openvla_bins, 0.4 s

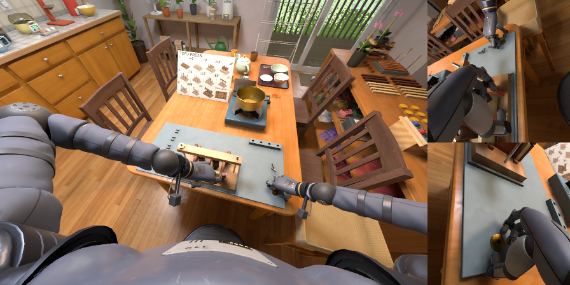R 294 240 681, 0 59 81, -71 -57 42, 22, tips 16 21 106, 17 72 108, 6 44 74, -10 40 66, -21 39 60. L -31 167 561, 0 59 81, -98 14 -11, 22, tips 17 -21 106, 17 -73 108, 6 -44 74, -10 -40 66, -22 -40 59. Base. Camera 700, 0 -59 -81

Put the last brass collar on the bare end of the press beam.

128 129 129 128 128 128 39 128 130 128 128 123 128 128 128 128 128 128 128 128 128 128 128 128 128 128 128 128 58 128 128 128 128 128 128 128 128 128 128 128 128 128 128 128 128 128 128
